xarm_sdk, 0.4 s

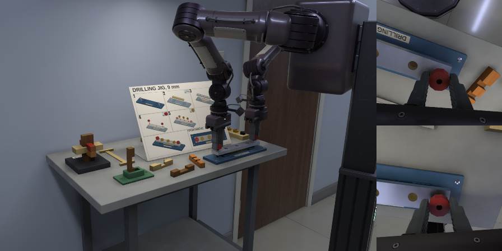R 320 -113 912, 0 0 -100, -7 -100 0, 30. L 382 88 911, 0 0 -100, 4 100 0, 29. Base. Camera -234 1188 1322, 55 -80 -26, -82 -57 2
right.set_servo_cartesian([319.7, -113.2, 912.0, -180.0, -0.1, -4.1])
right.set_gripper_position(230)
left.set_servo_cartesian([381.9, 87.7, 910.9, -179.9, 0.0, 178.0])
left.set_gripper_position(227)
base.move(0.0, 0.0, 0.0)

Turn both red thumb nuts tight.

right.set_servo_cartesian([319.8, -113.5, 911.6, -180.0, -0.1, -54.1])
right.set_gripper_position(194)
left.set_servo_cartesian([381.7, 87.9, 909.2, -179.8, 0.0, 128.8])
left.set_gripper_position(0)
base.move(-0.1, 0.1, 0.0)
